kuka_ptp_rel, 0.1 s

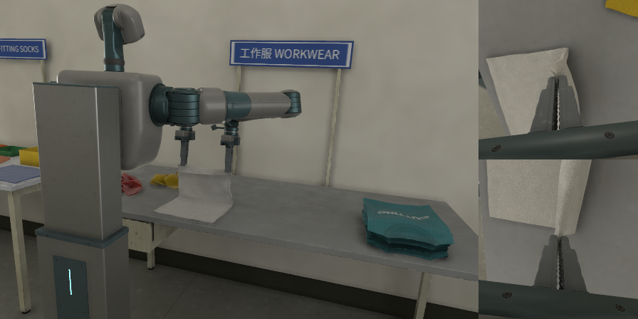R joints 94 44 -105 107 -86 80 -25, 559 -237 987, -10 1 -99, 99 -6 -10, 4. L joints 91 15 -101 91 97 -81 -18, 583 3 986, -10 1 -99, 99 -6 -10, 4. Torso joints 790. Base. Camera -874 -691 1375, 94 26 -22, 28 -96 5

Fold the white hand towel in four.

R: PTP_REL {A1 -0.66, A2 0.52, A3 -0.30, A4 1.56, A5 -0.23, A6 -0.27, A7 1.23}
R: GRIP(2.9)
L: PTP_REL {A1 -0.63, A2 0.18, A3 -0.38, A4 1.15, A5 0.50, A6 0.29, A7 0.39}
L: GRIP(2.2)
SET_torso({t1 0.9})
